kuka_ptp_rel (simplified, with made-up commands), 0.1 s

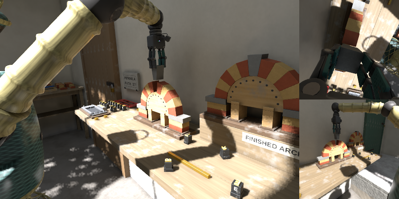R joints 135 19 61 77 -47 -91 -50, 786 -23 1196, 0 0 -100, -99 -14 0, 48. Torso joints 510. Camera 297 -892 1246, 43 87 -23, 89 -46 -7

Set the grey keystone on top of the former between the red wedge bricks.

PTP_REL {A1 -0.19, A2 -0.38, A3 -0.07, A4 -0.21, A5 0.03, A6 0.19, A7 0.07}
GRIP(35.7)
